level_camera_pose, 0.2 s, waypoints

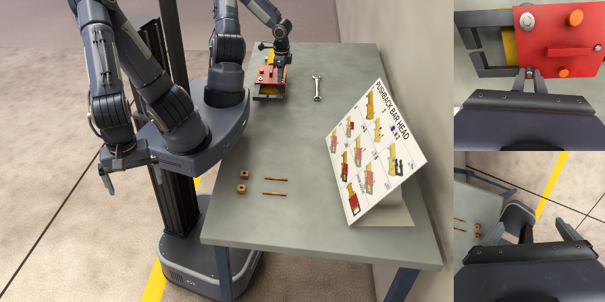R -275 637 629, 0 100 0, -96 0 -26, 110. L 187 802 1415, 0 100 0, 30 0 95, 18. Base. Camera 1712, -4 65 76, 100 7 0
R431659407500600500404500474110 L547701604500600500530500595018 B500500500

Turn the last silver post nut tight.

R431659407499600500404499473110 L547701604500600500529500596030
